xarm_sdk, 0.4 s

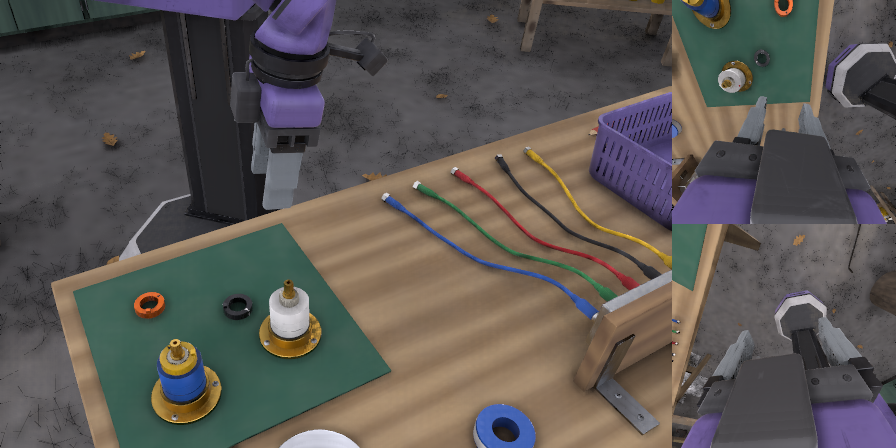R 458 93 264, 0 0 -100, 0 -100 0, 94. L 595 407 138, 3 -15 -99, -84 -54 6, 48. Camera 1063 600 506, -74 -19 -65, -27 96 3
right.set_servo_cartesian([457.6, 93.2, 263.9, -179.9, -0.1, 0.1])
right.set_gripper_position(850)
left.set_servo_cartesian([595.3, 406.8, 137.9, 176.4, -8.1, -56.4])
left.set_gripper_position(433)

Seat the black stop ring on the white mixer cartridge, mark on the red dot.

right.set_servo_cartesian([457.6, 93.1, 263.8, -180.0, 0.0, 0.1])
left.set_servo_cartesian([660.8, 389.7, 76.6, 179.9, -11.0, -75.3])
